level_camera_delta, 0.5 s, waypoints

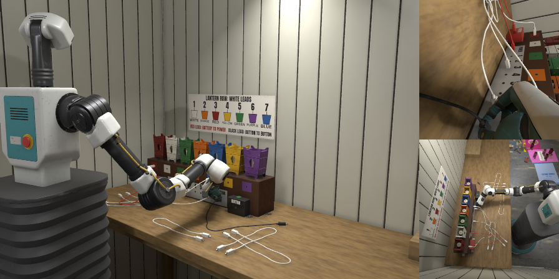R 36 488 1566, 43 77 47, -74 1 67, 0, tips 16 35 124, 17 56 125, 7 44 65, -10 41 57, -21 40 52. Base. Camera 530, 0 14 99, 100 0 0

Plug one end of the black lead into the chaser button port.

R510498510501500501501t502523491i503478490m500501497r499501499l500501499 B500500500
